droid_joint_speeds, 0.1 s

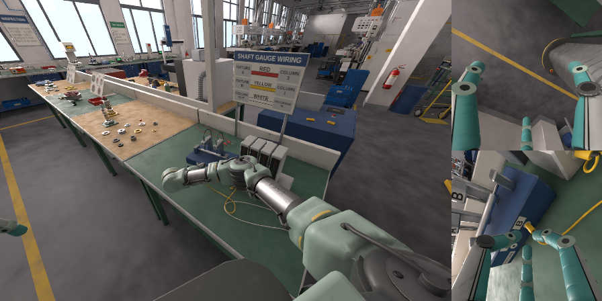R joints 72 7 -99 66 70 -121 -21, 662 -166 86, 50 -64 -58, -36 46 -81, 22, tips 0 -19 145, 17 10 146, -16 11 146. L joints 125 65 -103 112 -115 127 -87, 399 356 358, 0 0 -100, 0 -100 0, 142, tips 0 82 147, 71 -41 147, -71 -41 147. Torso joints 455. Base. Head -24 37. Camera 106 -34 656, 73 -33 -60, -41 -91 0

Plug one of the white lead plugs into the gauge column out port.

[0.07, -0.02, -0.05, 0.03, 0.17, 0.07, 0.00, 0.83, 0.000, 0.000, 0.000, 0.000, 0.000, 0.000, 0.000, 0.000, 0.000, -0.02, 0.00, 0.00, 0.01, 0.00, -0.02, 0.01, 0.00, 0.000, 0.000, 0.000, 0.000, 0.000, 0.000, 0.000, 0.000, 0.000, 0.006, 0.000, 0.000, 0.00, 0.00, 0.00]
